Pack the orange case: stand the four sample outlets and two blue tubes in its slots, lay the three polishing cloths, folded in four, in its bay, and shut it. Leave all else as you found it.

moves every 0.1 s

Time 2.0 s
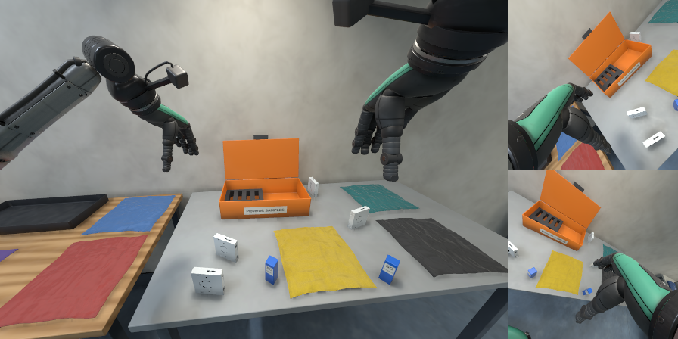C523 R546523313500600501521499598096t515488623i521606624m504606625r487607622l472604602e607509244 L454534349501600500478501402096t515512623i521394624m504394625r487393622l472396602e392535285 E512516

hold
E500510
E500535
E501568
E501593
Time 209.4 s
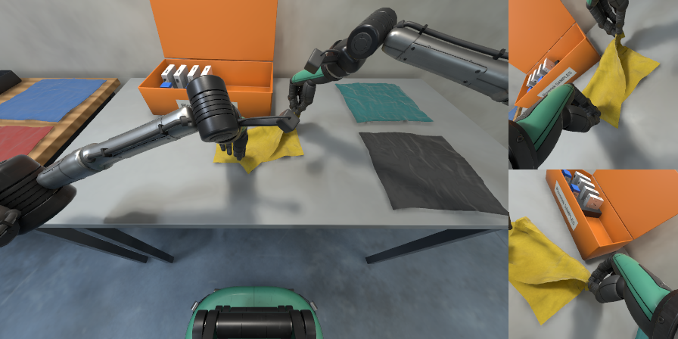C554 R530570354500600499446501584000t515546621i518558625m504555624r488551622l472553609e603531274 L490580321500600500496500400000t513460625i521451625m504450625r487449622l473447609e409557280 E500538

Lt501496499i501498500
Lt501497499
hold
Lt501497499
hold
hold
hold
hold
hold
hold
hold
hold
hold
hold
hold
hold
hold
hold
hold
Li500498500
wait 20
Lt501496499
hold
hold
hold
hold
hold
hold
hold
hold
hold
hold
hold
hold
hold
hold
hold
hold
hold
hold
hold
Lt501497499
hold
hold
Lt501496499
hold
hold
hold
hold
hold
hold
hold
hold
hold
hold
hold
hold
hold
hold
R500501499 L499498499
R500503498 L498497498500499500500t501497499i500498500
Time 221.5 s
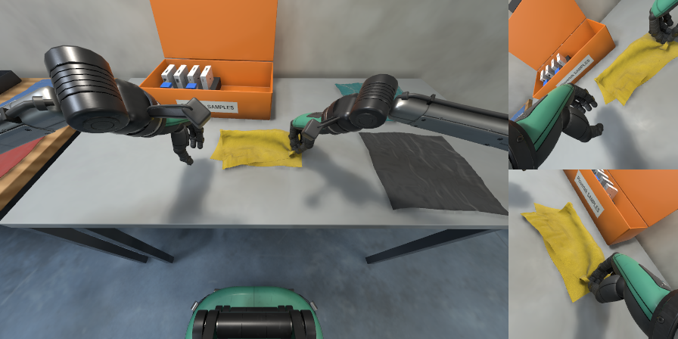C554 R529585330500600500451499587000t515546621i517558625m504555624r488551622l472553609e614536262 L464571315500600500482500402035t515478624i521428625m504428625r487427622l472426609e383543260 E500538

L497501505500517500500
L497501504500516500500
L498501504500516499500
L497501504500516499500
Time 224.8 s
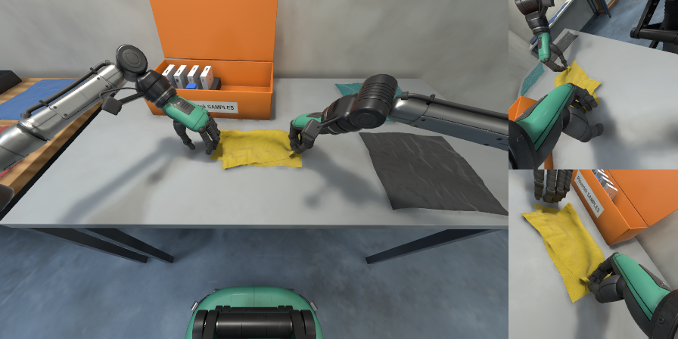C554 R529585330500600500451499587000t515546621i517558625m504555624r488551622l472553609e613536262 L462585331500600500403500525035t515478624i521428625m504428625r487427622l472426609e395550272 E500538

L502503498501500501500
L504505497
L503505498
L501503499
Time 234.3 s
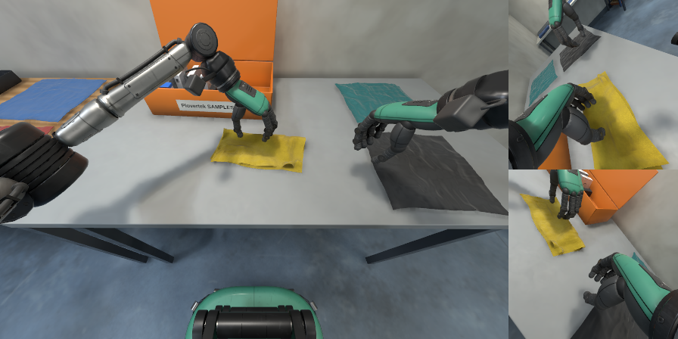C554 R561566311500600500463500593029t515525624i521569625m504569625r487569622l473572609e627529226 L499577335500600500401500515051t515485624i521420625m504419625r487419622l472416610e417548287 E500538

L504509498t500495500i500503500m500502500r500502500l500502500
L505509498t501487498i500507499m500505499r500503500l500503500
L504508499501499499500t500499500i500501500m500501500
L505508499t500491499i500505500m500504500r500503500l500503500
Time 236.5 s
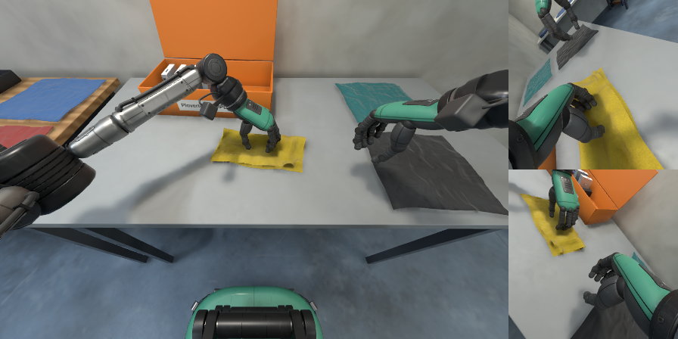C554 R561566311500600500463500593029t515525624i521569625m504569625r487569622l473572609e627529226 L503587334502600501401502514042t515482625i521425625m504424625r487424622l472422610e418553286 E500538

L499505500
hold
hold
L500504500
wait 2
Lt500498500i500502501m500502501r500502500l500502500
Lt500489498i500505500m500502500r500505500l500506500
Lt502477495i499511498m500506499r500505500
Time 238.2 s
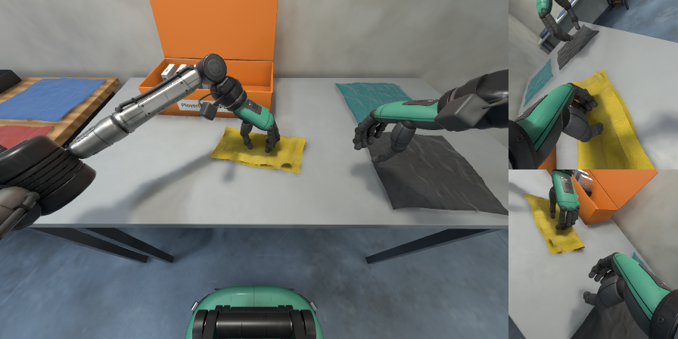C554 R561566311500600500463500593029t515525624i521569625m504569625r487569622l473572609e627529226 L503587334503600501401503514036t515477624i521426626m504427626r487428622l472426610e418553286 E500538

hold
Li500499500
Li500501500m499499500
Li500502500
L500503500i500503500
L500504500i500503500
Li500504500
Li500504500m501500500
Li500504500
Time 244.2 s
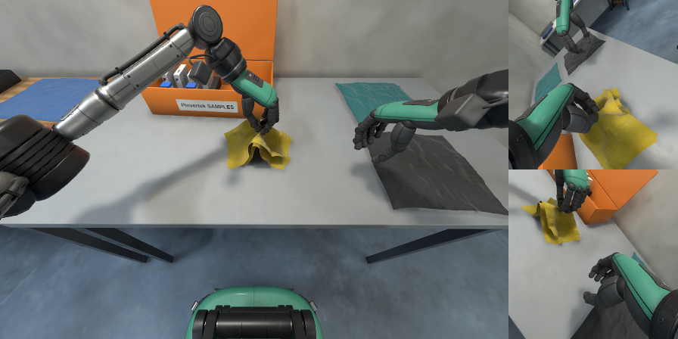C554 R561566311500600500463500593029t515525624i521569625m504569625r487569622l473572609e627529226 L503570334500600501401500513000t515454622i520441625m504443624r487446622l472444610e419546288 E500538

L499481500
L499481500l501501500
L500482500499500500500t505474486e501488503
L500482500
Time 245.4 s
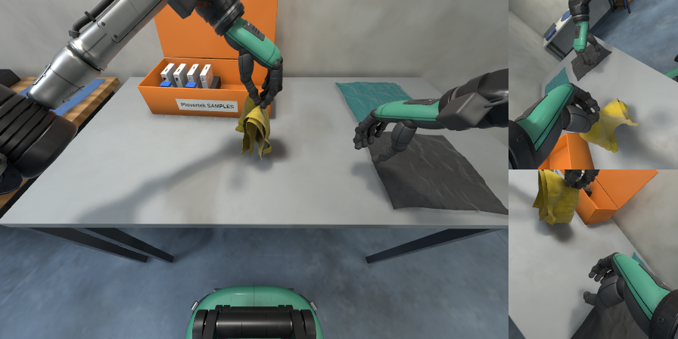C554 R561566311500600500463500593029t515525624i521569625m504569625r487569622l473572609e627529226 L502551334500600500401500513000t517454622i523441625m503444624r487447622l473445610e422536290 E500538

hold
hold
hold
hold
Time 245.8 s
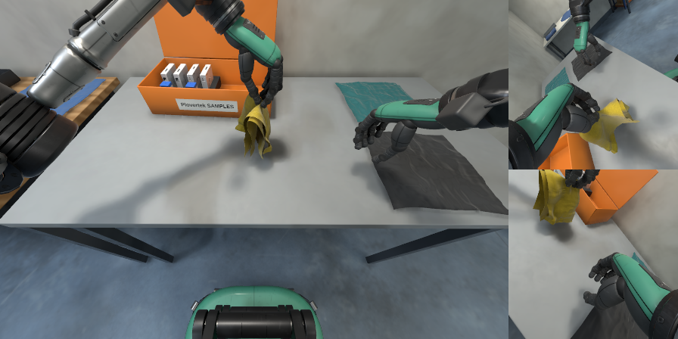C554 R561566311500600500463500593029t515525624i521569625m504569625r487569622l473572609e627529226 L502551334500600500401500513000t517454622i523441625m503444624r487448622l473445610e422535290 E500538

hold
hold
hold
hold
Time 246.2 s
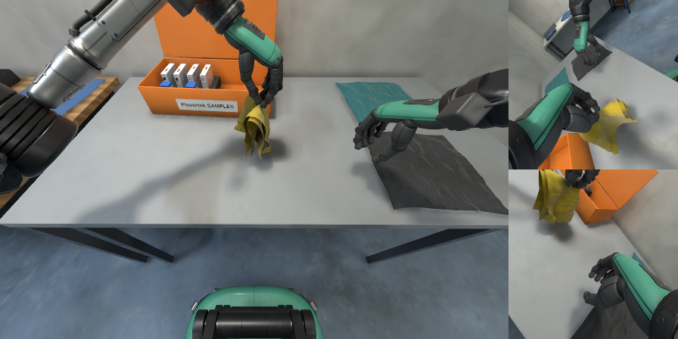C554 R561566311500600500463500593029t515525624i521569625m504569625r487569622l473572609e627529226 L502551334499600500401500513000t517454622i523441625m503444624r487448622l473445610e422535290 E500538

hold
hold
hold
hold
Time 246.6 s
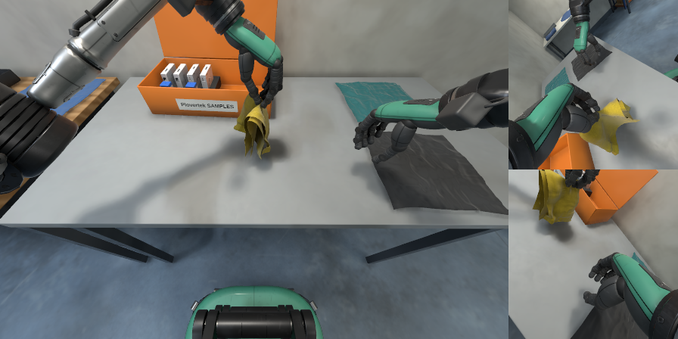C554 R561566311500600500463500593029t515525624i521569625m504569625r487569622l473572609e627529226 L502551334500600500401500513000t517454622i523441625m503444624r487448622l473445610e422535290 E500538

hold
hold
hold
hold
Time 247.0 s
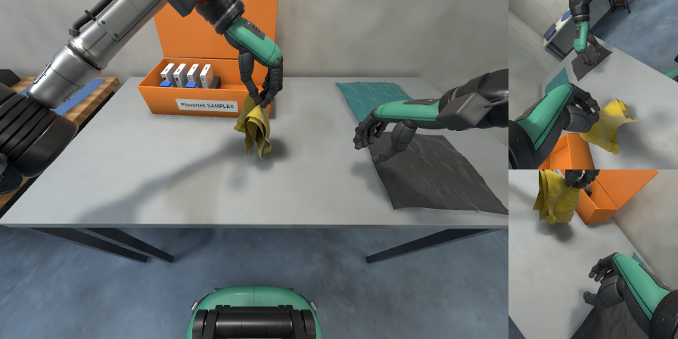C554 R561566311500600500463500593029t515525624i521569625m504569625r487569622l473572609e627529226 L502551334500600500401500513000t517454622i523441625m503444624r487448622l473445610e422535290 E500538

hold
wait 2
L499499500500498500500
L499498500500496500500
L498496500500493500500
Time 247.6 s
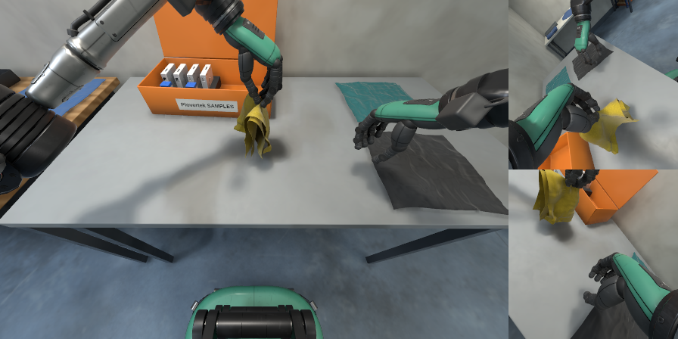C554 R561566311500600500463500593029t515525624i521569625m504569625r487569622l473572609e627529226 L502550334499600500401500510000t517454622i523441625m503444624r487448622l473445610e421535290 E500538

L497494501500490500500
L496492502500487500500
L496491502501485500500
L496491502501484500500
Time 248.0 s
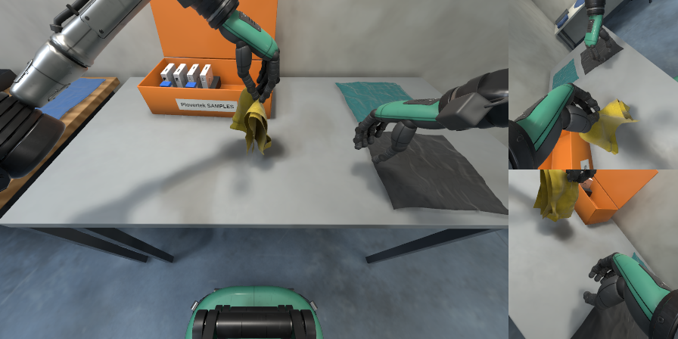C554 R561566311500600500463500593029t515525624i521569625m504569625r487569622l473572609e627529226 L501548335499600500400499493000t517454622i523441625m503444624r487448622l473445610e418535289 E500538

L496491502500483500500
L495491502500483500500
L495491502500484500500e490491496
L496491502500484500500
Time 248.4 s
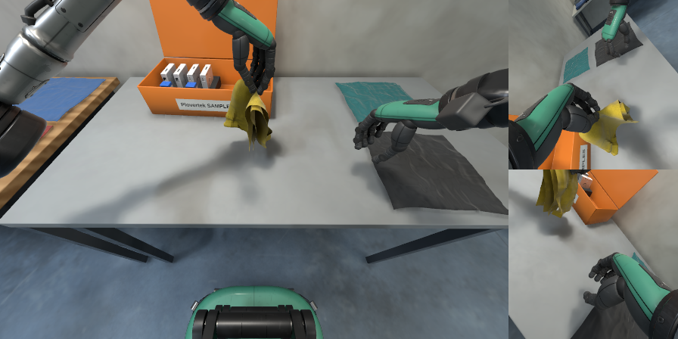C554 R561566311500600500463500593029t515525624i521569625m504569625r487569622l473572609e627529226 L499544336499600500404499471000t516454622i523441625m503444624r487448622l473445610e414532288 E500538

L496490502500484500500
L496491501501484500500
L495491502501483500500
L495491502500483500500
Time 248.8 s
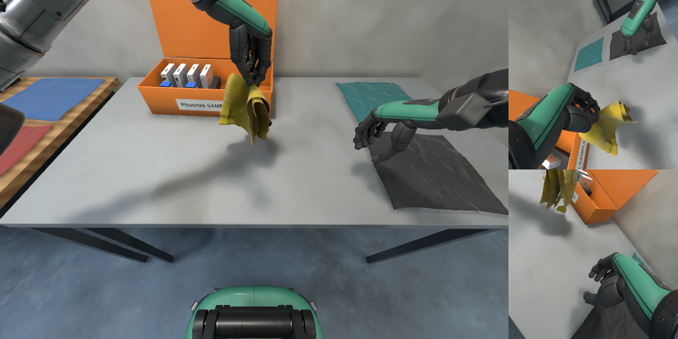C554 R561566311500600500463500593029t515525624i521569625m504569625r487569622l473572609e627529226 L497541336499600500414500449000t516454622i523441625m503444624r487448622l473445610e412529287 E500538

L495491502500484500500
L496491502501484500500
L496491502501484500500
L495491502500484500500
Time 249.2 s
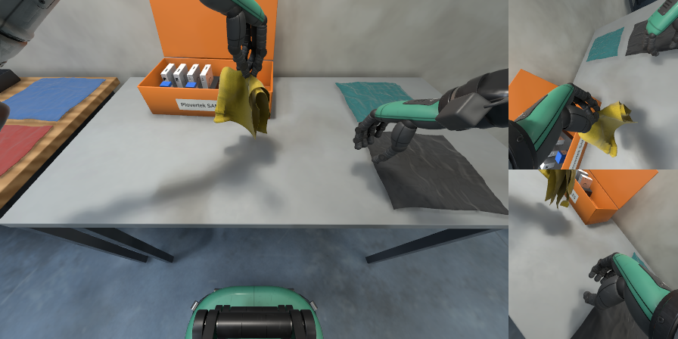C554 R561566311500600500463500593029t515525624i521569625m504569625r487569622l473572609e627529226 L496537337500600500428500431000t516454622i523441625m503444624r487448622l473445610e411526286 E500538

L495490502500484500500
L495490502500484500500
L496491502500484500500
L496491502500484500500e501489499
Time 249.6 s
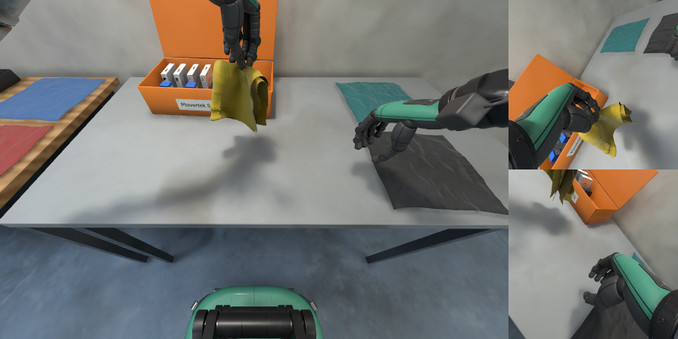C554 R561566311500600500463500593029t515525624i521569625m504569625r487569622l473572609e627529226 L494534338500600500443500418000t516454622i523442625m503444624r487448622l473445610e411523286 E500538

L496491502501483501500e502487499
L496490501501483501500
L496491501500484500500
L495491502500484500500
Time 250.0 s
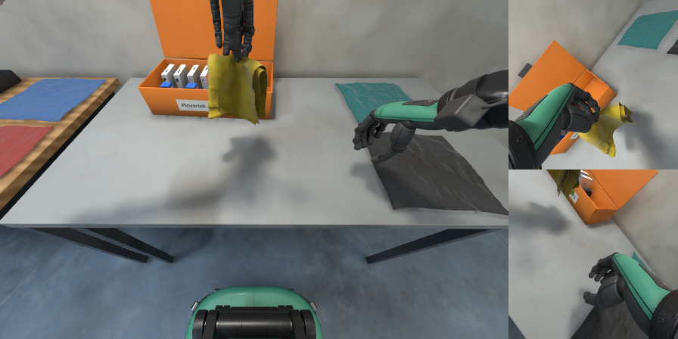C554 R561566311500600500463500593029t515525624i521569625m504569625r487569622l473572609e627529226 L492530339500600500466500406000t516454622i523442625m503444624r487448622l473445610e413519286 E500538

L495491503500484500500
L496491502501486500500
L497493501500488500500
L498495500500491500500
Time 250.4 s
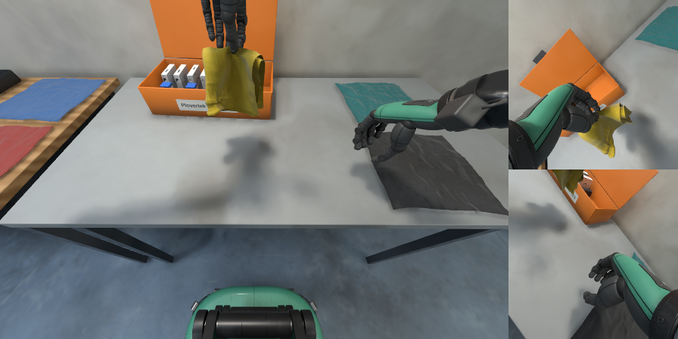C554 R561566311500600500463500593029t515525624i521569625m504569625r487569622l473572609e627529226 L491528340500600500483500401000t516454622i523442625m503444624r487448622l473445610e415516287 E500538

L498496501500494501500
L499498501500497501500
hold
L500500499
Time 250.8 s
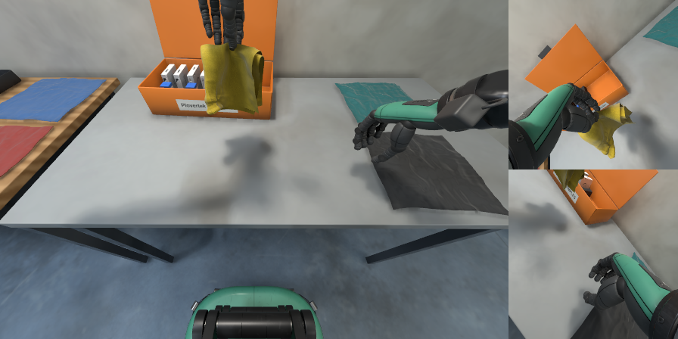C554 R561566311500600500463500593029t515525624i521569625m504569625r487569622l473572609e627529226 L490527341500600500491500400000t516454622i523442625m503444624r487448622l473445610e416515287 E500538

hold
hold
hold
hold
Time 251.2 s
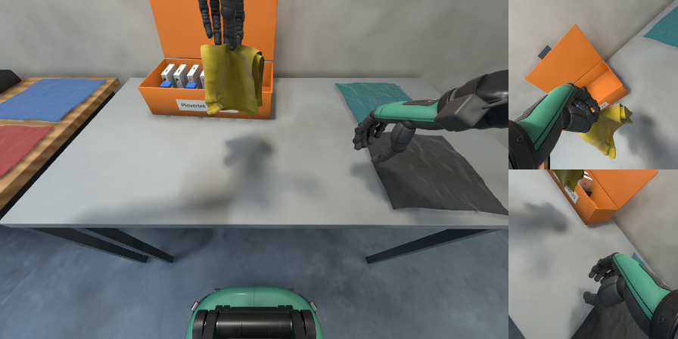C554 R561566311500600500463500593029t515525624i521569625m504569625r487569622l473572609e627529226 L490527340500600500491500400000t516454622i523442625m503444624r487448622l473445610e416515287 E500538

hold
hold
B504500500
B511500500
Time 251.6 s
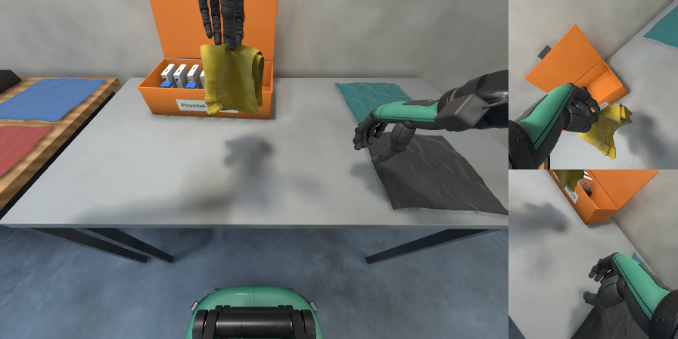C554 R561566311500600500463500593029t515525624i521569625m504569625r487569622l473572609e627529226 L490527340500600500491500400000t516454622i523442625m503444624r487448622l473445610e416515287 E500538

B520500500
B526500500
B532500500
B535500499
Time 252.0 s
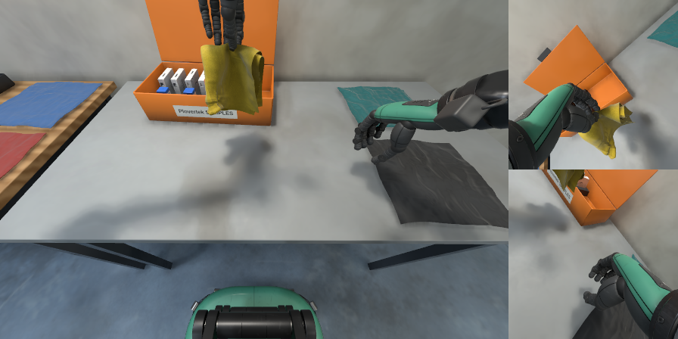C554 R561566311500600500463500593029t515525624i521569625m504569625r487569622l473572609e627529226 L490527340500600500491500400000t516454622i523442625m503444624r487448622l473445610e416515287 E500538

B537500499
B537500499
B536500500
B533500500
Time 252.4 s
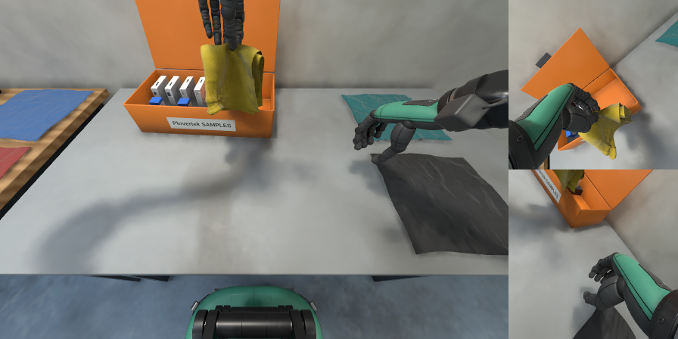C554 R561566311500600500463500593029t515525624i521569625m504569625r487569622l473572609e627529226 L490527340500600500491500400000t516454622i523442625m503444624r487448622l473445610e416515287 E500538

B528500500
B522500500
B514500500
B507500500
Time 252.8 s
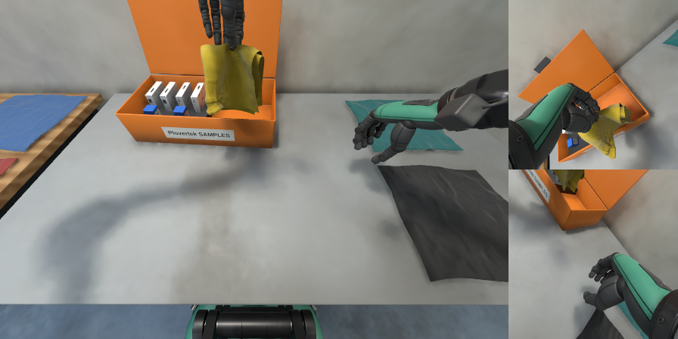C554 R561566311500600500463500593029t515525624i521569625m504569625r487569622l473572609e627529225 L490527340500600499491499400000t516454622i523442625m503444624r487448622l473445610e416515286 E500538

hold
hold
hold
hold
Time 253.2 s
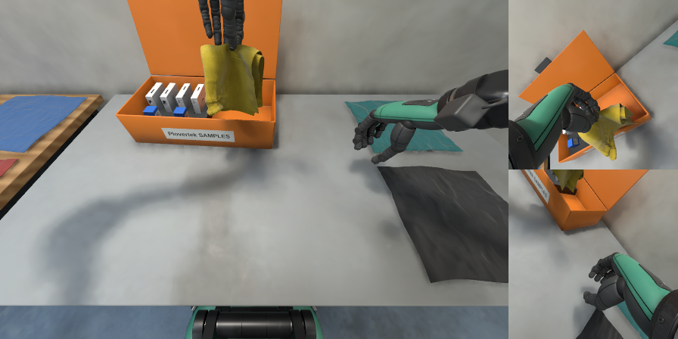C554 R561566311500600500463500593029t515525624i521569625m504569625r487569622l473572609e627529226 L490527340500600500491500400000t516454622i523442625m503444624r487448622l473445610e416515287 E500538

hold
hold
hold
hold
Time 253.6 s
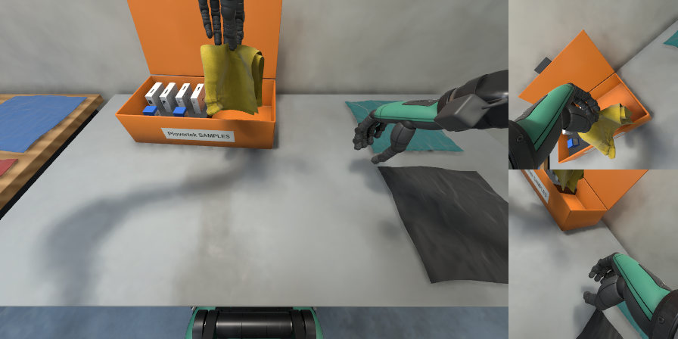C554 R561566311500600500463500593029t515525624i521569625m504569625r487569622l473572609e627529226 L490527340500600500491500400000t516454622i523442625m503444624r487448622l473445610e416515287 E500538

hold
hold
hold
hold
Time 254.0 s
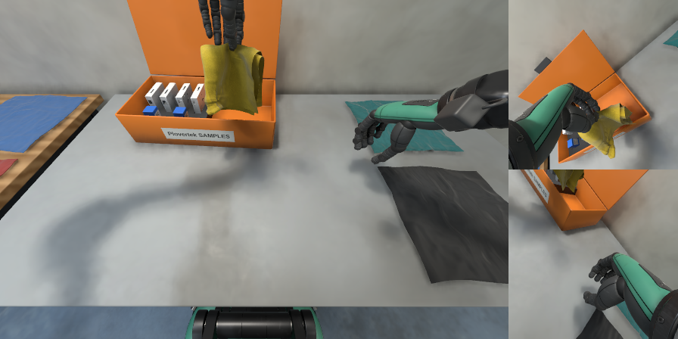C554 R561566311500600500463500593029t515525624i521569625m504569625r487569622l473572609e627529226 L490527340500600500491500400000t516454622i523442625m503444624r487448622l473445610e416515287 E500538

hold
hold
hold
hold
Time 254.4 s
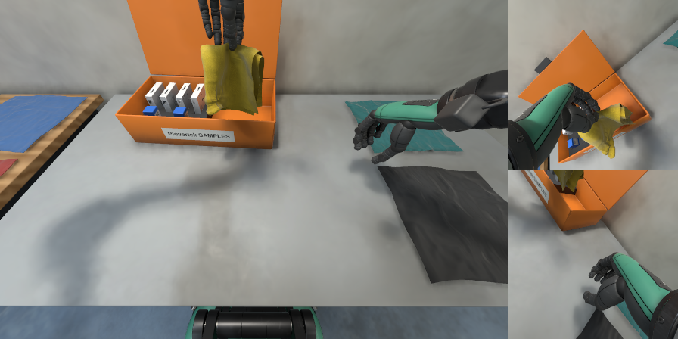C554 R561566311500600500463500593029t515525624i521569625m504569625r487569622l473572609e627529226 L490527340500600500491500400000t516454622i523442625m503444624r487448622l473445610e416515287 E500538

L500500502
L500500504
L500500508
L499500511
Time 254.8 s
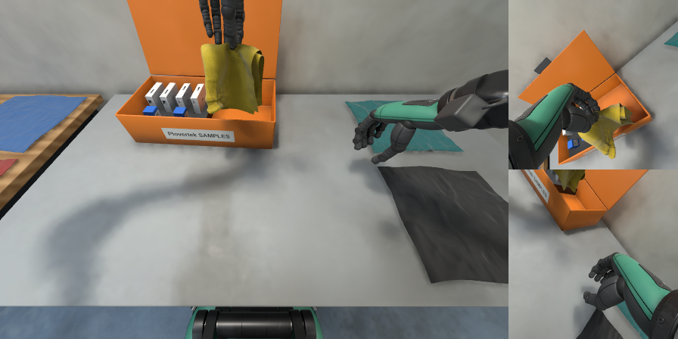C554 R561566311500600500463500593029t515525624i521569625m504569625r487569622l473572609e627529226 L490527342500600500491500400000t516454622i523442625m503444624r487448622l473445610e417515287 E500538

L499501515
L499502517
L499502518
L499501517
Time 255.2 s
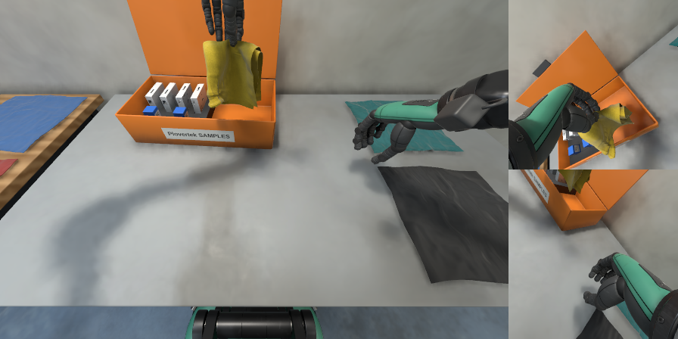C554 R561566311500600500463500593029t515525624i521569625m504569625r487569622l473572609e627529226 L490527349500600499491499400000t516454622i523442625m503444624r487448622l473445610e419515288 E500538

L499501517501500500500
L499502516
L499505514
L500507511
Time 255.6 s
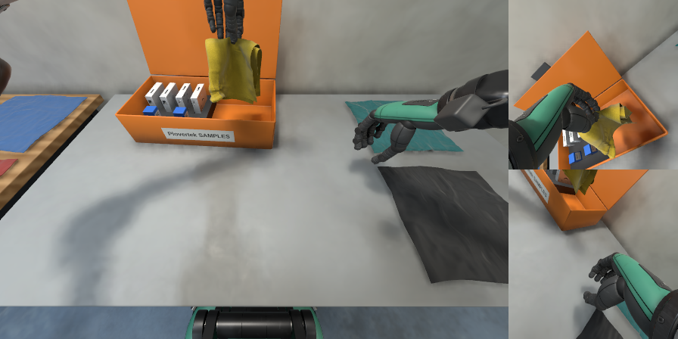C554 R561566311500600500463500593029t515525624i521569625m504569625r487569622l473572609e627529226 L490529355500600500491500400000t516454622i523442625m503444624r487448622l473445610e422516289 E500538

L500510508
L500512504
L499515501
L499516499
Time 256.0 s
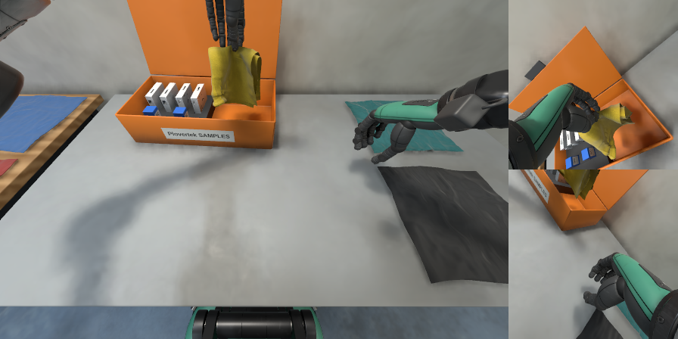C554 R561566311500600500463500593029t515525624i521569625m504569625r487569622l473572609e627529226 L490533357500600500491500400000t516454622i523442625m503444624r487448622l473445610e421518289 E500538

L499517498e492506498
L500517496
L500516494
L500515492
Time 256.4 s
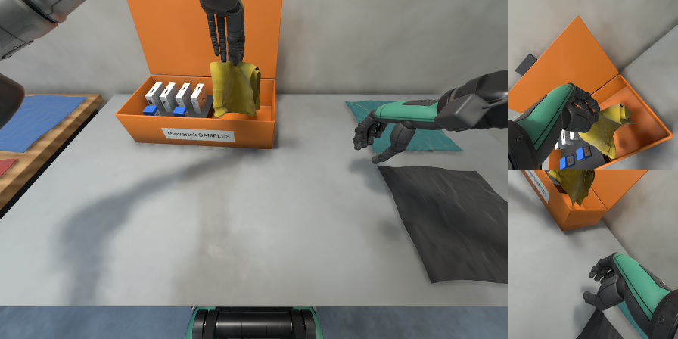C554 R561566311500600500463500593029t515525624i521569625m504569625r487569622l473572609e627529226 L489541356500600500491500400000t516454622i523442625m503444624r487448622l473445610e419521289 E500538

L499514490
L499514489
L499513488
L500513488
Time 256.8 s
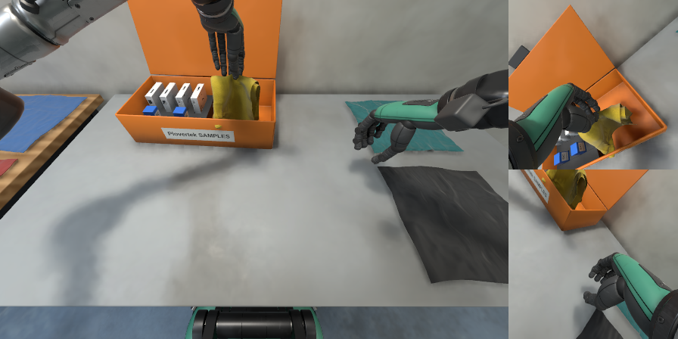C554 R561566311500600500463500593029t515525624i521569625m504569625r487569622l473572609e627529226 L489546352500600500491500400000t516454622i523442625m503444624r487448622l473445610e415524288 E500538

L499514488
L499514490
L499514494
L499514497499500500500
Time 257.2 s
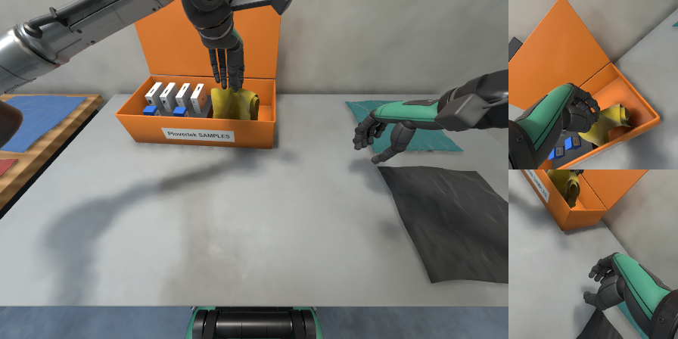C554 R561566311500600500463500593029t515525624i521569625m504569625r487569622l473572609e627529226 L489552348500600500491500400000t516454622i523442625m503444624r487448622l473445610e413527287 E500538

L500515501
L501515505
L501515508
L501514510
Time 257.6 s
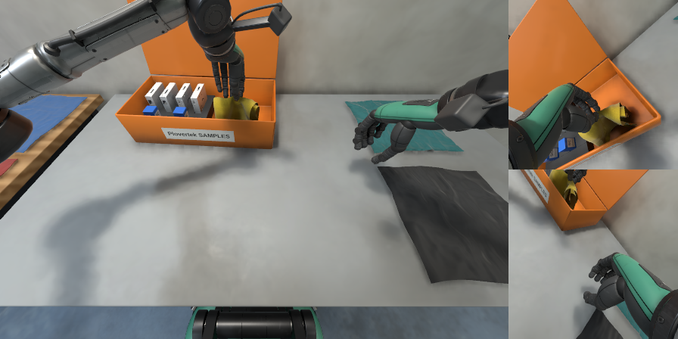C554 R561566311500600500463500593029t515525624i521569625m504569625r487569622l473572609e627529226 L489557349500600499491499400000t516454622i523442625m503444624r487448622l473445610e413530287 E500538

L501513511e502502501
L500513512
L500511513501500500500
L501512513
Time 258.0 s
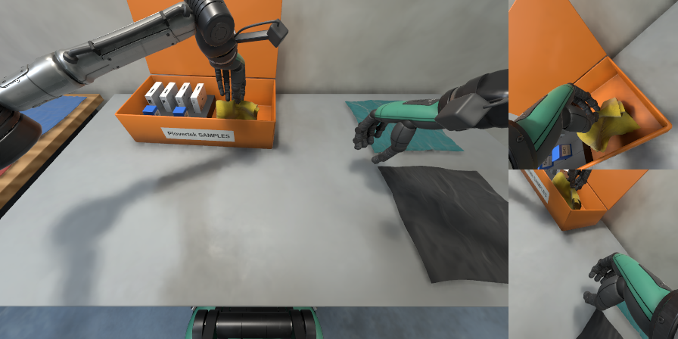C554 R561566311500600500463500593029t515525624i521569625m504569625r487569622l473572609e627529226 L489563354500600499491499400000t516454622i523442625m503444624r487448622l473445610e414531288 E500538

L501512513
L501512513
L501511514
L501512514
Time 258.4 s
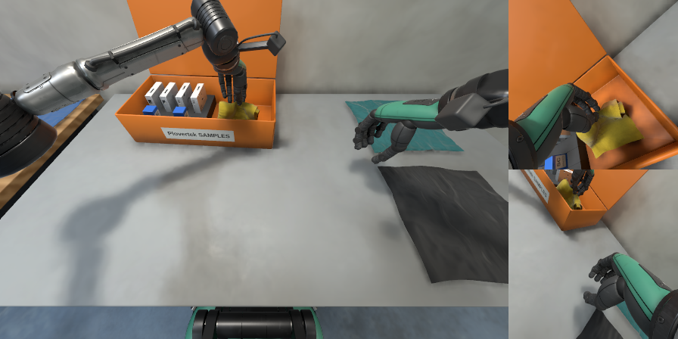C554 R561566311500600500463500593029t515525624i521569625m504569625r487569622l473572609e627529226 L490568360500600500491500400000t516454622i523442625m503444624r487448622l473445610e417533289 E500538

L501512513
L500512513
L501511513
L501511513
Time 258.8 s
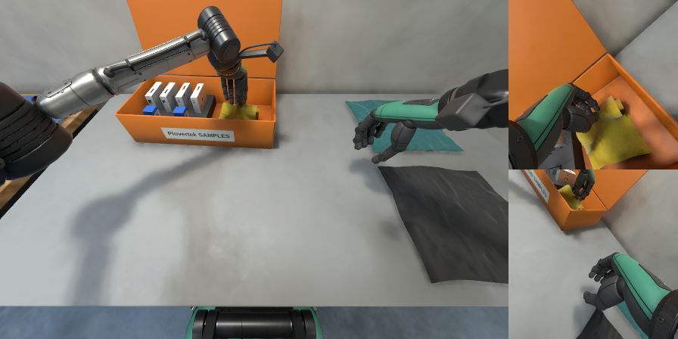C554 R561566311500600500463500593029t515525624i521569625m504569625r487569622l473572609e627529226 L490573366500600500491500400000t516454622i523442625m503444624r487448622l473445610e420535290 E500538

L501512513
L501512514
L501512514
L501511513
